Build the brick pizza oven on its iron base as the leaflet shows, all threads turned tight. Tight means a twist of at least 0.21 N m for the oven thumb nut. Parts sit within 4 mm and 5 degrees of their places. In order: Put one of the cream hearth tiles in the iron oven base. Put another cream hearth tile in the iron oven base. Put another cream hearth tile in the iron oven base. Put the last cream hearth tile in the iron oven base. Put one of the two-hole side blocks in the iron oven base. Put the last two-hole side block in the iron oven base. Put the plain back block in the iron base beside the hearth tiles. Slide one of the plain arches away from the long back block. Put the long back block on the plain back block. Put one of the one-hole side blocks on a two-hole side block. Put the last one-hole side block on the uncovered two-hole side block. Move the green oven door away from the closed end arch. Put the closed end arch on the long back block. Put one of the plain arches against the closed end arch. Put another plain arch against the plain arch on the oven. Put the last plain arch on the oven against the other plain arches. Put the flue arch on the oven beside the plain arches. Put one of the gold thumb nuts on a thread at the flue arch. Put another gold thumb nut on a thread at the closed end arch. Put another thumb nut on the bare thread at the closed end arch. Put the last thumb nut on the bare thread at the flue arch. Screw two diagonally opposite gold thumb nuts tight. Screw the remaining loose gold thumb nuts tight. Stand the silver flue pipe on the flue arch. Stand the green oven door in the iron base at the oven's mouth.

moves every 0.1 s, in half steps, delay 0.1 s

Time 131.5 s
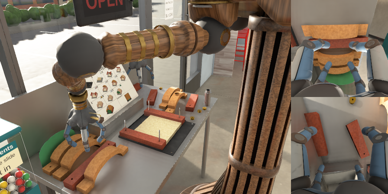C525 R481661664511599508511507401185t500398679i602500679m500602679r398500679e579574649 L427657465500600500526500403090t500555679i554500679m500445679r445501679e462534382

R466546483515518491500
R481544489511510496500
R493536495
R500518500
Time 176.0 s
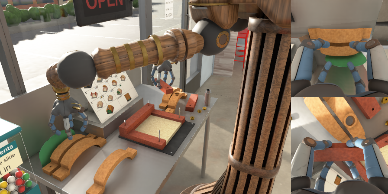C525 R524653620500600500464500407073t500453678i546498677m498546678r454503678e620565658 L401656488500600500525500403092t500556679i556500679m500444679r444500679e451549403

R513484414500464500500
R511488413499464497500i481508493m507481493r521488492
R509494413499464497500
R506496411498464499500
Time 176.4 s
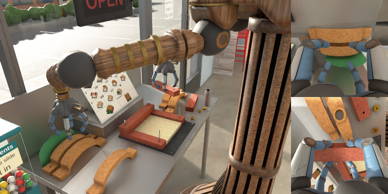C525 R527650599500600501495501400073t500453678i546498678m498546678r454502678e610564658 L401656488500600500525500403092t500556679i556500679m500444679r444500679e451549403

R506500409498466499500i482509493r522487492
R507504407500468500500
R508508416497476501500
R505512433497484501500m509481493r522486491
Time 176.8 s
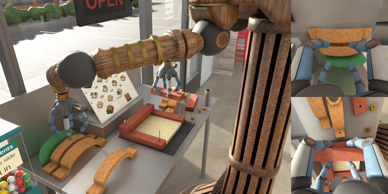C525 R528652579500600501521501402073t500453678i546499677m498546678r454502678e595568655 L401656488500600500525500403092t500556679i556500679m500444679r444500679e451549403

R506518455
R505520474 L502498501
R503512488
R503500499500500500500
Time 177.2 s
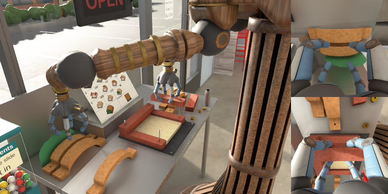C525 R529657570500600500525500403073t500453678i546499677m498546678r454502678e590573653 L400656488500600500525500403092t500556679i556500679m500444679r444500679e451549403

hold
R503494499i482510493m510481493r522486491
hold
hold
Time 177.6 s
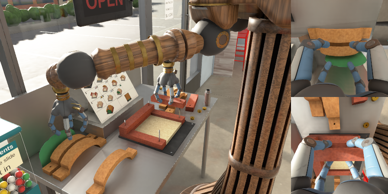C525 R529657570500600500525500403073t500453678i546499677m498546678r454502678e590573653 L400656488500600500525500403092t500556679i556500679m500444679r444500679e451549403

R502498501
R501502503
R501504503i482511493m511481493
R501504503497500501500
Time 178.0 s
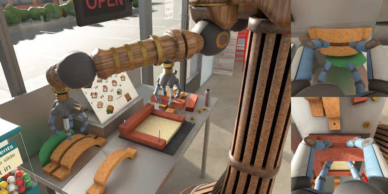C525 R529658570500600500525500403073t500453678i546499677m498546678r454502678e590573653 L400656488500600500525500403092t500556679i556500679m500444679r444500679e451549403

R502506501
R503508499
R503508499t499515495m512481493
R503506499
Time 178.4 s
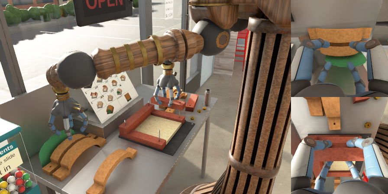C525 R529661570500600499525499403073t500453678i546499677m498546678r454502678e591574653 L400656488500600500525500403092t500556679i556500679m500444679r444500679e451549403

hold
R502496501
hold
Rt499515495i482512493m513481493
R503496499
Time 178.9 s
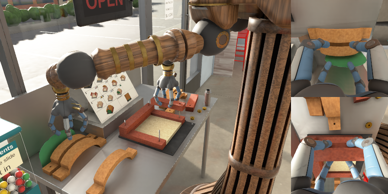C525 R529662570500600499525499403073t500453678i546499678m498546678r454502678e592575652 L400656488500600500525500403092t500556679i556500679m500444679r444500679e451549403

R505512498
R506528496
R505536498
R505540498t499516494i483514494m515483494
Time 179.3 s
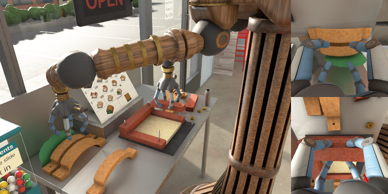C525 R529666570501600499526498403073t500452679i545498676m497544676r453501679e592577652 L400656488500600500525500403092t500556679i556500679m500444679r444500679e451549403

R505548498t499517494m515485495
R505548498
R506540501t500516494i483503496m503483495r522500492
R506550501503502503500t500511496i487502497m502487497r517499495
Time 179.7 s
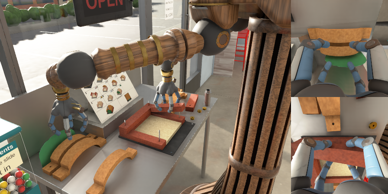C525 R528672570501600498526498403071t500453678i545497675m497544676r454502677e592580651 L401656488500600500525500403092t500556679i556500679m500444679r444500679e451549403

R506548501t500503499i496501499m501495499r505498499
Rt500497502i503503501m503502501r497496502
R504510502t500496502i507501501m501506501r496496502
Rt500496501i507500501m500507501r496496501
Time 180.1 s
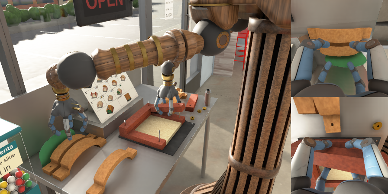C525 R529678570500600499525499403071t500452678i543497675m497543676r454505678e592583649 L400656488500600500525500403092t500556679i556500679m500444679r444500679e451550403

Rt500497500i505500500m500505500r496496500
Rt500494500i507500501m501506501r492496500
Rt500495500i507501502m502507502
Rt500496500i506502503m502507502r495498501
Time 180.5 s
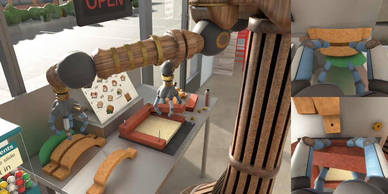C525 R529678570500600499525499403084t500446679i551497677m498550677r447501678e592583649 L400656488500600500525500403092t500556679i556500679m500444679r444500679e451549403

Ri504502502
Ri503502501m501503501
hold
hold
R504480502
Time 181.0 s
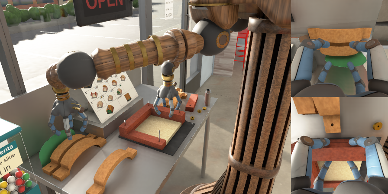C525 R529678570500600499525499403091t500445679i555500678m500555679r444500679e592583649 L400656488500600500525500403092t500556679i556500679m500444679r444500679e451549403

R507458505
R519444517500498500500
R535440530
R552452551500496500500
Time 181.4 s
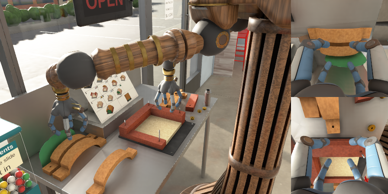C525 R531669573500600499526499403091t500445679i555500678m500555679r444500679e594578652 L400656488500600500525500403092t500556679i556500679m500444679r444500679e451549403

R566468565501494503500m500501500
R575482574501492503500
R576492576502492501500
R574498575502492501500
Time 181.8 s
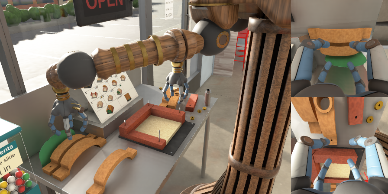C525 R545662587498600500530501405091t500445679i555500678m500556679r444500679e614566658 L401656488500600500525500403092t500556679i556500679m500444679r444500679e451550403

R575500574502492501500
R575500574502492501500
R575502574501492503500
R575510574501492503500
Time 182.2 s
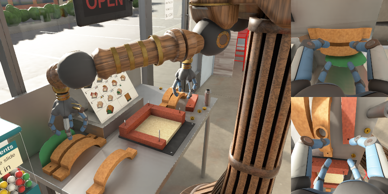C525 R562663604497600501536502407092t500445679i555500678m500556679r444500679e639552658 L401656488500600500525500403092t500556679i556500679m500444679r444500679e451550403

R571520572502492501500
R561540561502494501500
R548558547
R527558524
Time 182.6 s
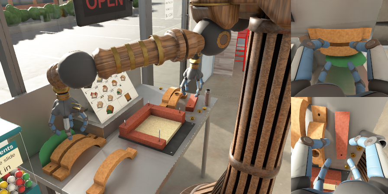C525 R576670619495600501541503409092t500445679i555500678m500556679r445500679e658541653 L401656488500600500525500403092t500556679i556500679m500444679r444500679e451550403

R510546507
R502524501
R501506498
hold
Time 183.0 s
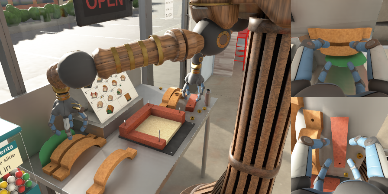C525 R578678621495600501541503409092t500445679i555500678m500556679r445500679e660547652 L401656488500600500525500403092t500556679i556500679m500444679r444500679e451550403

hold
hold
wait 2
R498498499
hold
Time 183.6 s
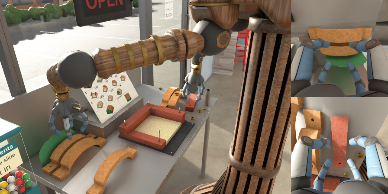C525 R578678621495600502541503409092t500445679i555500678m500556679r445500679e660547652 L401656488500600500525500403092t500556679i556500679m500444679r444500679e451550403

hold
hold
R501516498
R501532498
R500536500
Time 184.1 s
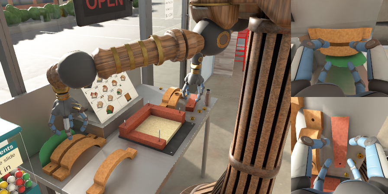C525 R578681621495600501541503409092t500445679i555500678m500556679r445500679e659550652 L401656488500600500525500403092t500556679i556500679m500444679r444500679e451550403

R501532498
R503528499
R503522499
hold
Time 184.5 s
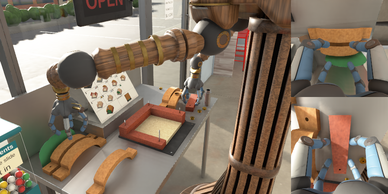C525 R577688621495600501541503409092t500445679i555500678m500556679r445500679e658555652 L401656488500600500525500403092t500556679i556500679m500444679r444500679e451550403

R503502499
hold
Rt500504500i496500500m500495500r505500500
hold
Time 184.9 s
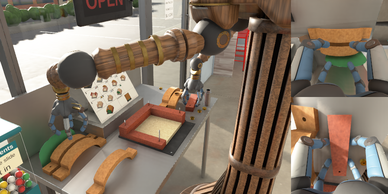C525 R578689621495600502541503409091t500445679i555500678m500556679r445500679e658556652 L401656488500600500525500403092t500556679i556500679m500444679r444500679e451550403

Rt500504500i496500500m500495500r505500500
Rt500504500i496500500m501500500r505500500
Rt500504500i496500500m500501500r505500500
Rt500501500i501500500r505500500
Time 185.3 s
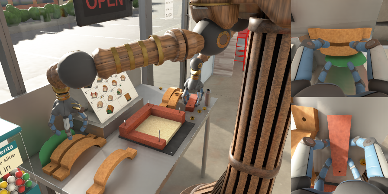C525 R578689621495600502541503409083t500450679i551500679m500553679r451500679e658556651 L401656488500600500525500403092t500556679i556500679m500444679r444500679e451550403

Rt500505499i492500498m500491498r508500498
Rt500511496i482499494m500481494r516500494
Rt500516495i475499492m500474492r523501491
R501498498t500515495m499478493
R501486498i478498493m497480494
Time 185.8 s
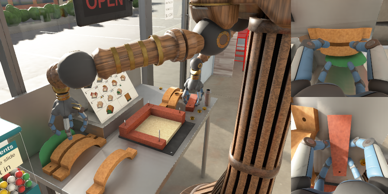C525 R578689621496600502541503409075t500453678i548502678m502547678r455498678e658556652 L401656488500600500525500403092t500556679i556500679m500444679r444500679e451550403

R501466498t500514495i479496493m496481494
R501440498e503458503
R499414497i480494493r520504493e509436504
R494398493500498500500
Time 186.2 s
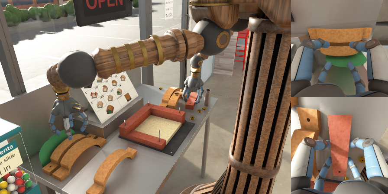C525 R578680621495600502541503409074t500453678i547502678m502547678r455498678e660547652 L401656488500600500525500403092t500556679i556500679m500444679r444500679e451550403

R486392487500494500500
R472398479500490500500i480493493m495481494
R457408468500484500500
R441430455500476500500i480492493m494482494
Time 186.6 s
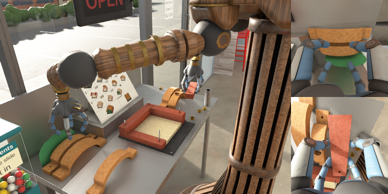C525 R573658618495600502546504411074t500453678i547502678m502547678r455498678e654530654 L401656488500600500525500403092t500556679i556500679m500444679r444500679e451550403

R426458444500472500500
R421480436499470497500
R422492429499466497500i480491492r520505492
R424496424500466500500
